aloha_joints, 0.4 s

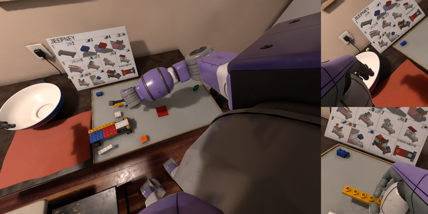R joints 76 38 -93 101 13 -65 116, 507 -97 39, 12 27 -96, 91 -41 0, 4, tips 18 33 107, 18 59 108, 7 44 65, -10 41 58. L joints 97 73 -84 101 86 -46 -3, 515 309 222, 0 0 -100, -87 50 0, 96, tips 15 12 123, 21 -106 124, 4 -106 125, -13 -107 122. Torso joints 466. Base. Head -41 61. Camera 119 -43 586, 37 -32 -87, -66 -75 0
[1.687, 1.278, -1.462, 1.768, 1.494, -0.802, -0.044, 1.00, 0.015, 0.012, 0.123, 0.021, -0.106, 0.124, 0.004, -0.106, 0.125, -0.013, -0.107, 0.122, 1.322, 0.664, -1.628, 1.759, 0.230, -1.128, 2.025, 0.04, 0.018, 0.033, 0.107, 0.018, 0.059, 0.108, 0.007, 0.044, 0.065, -0.010, 0.041, 0.058, 0.466, 0.000, 0.000, 0.000, -0.716, 1.065]

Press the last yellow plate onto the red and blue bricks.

[1.688, 1.279, -1.461, 1.769, 1.494, -0.802, -0.044, 1.00, 0.015, 0.012, 0.123, 0.021, -0.106, 0.124, 0.004, -0.106, 0.125, -0.013, -0.107, 0.122, 1.363, 0.667, -1.643, 1.823, 0.260, -1.183, 2.033, 0.00, 0.018, 0.036, 0.105, 0.019, 0.054, 0.106, 0.007, 0.045, 0.064, -0.010, 0.042, 0.057, 0.466, 0.000, 0.000, 0.000, -0.716, 1.064]
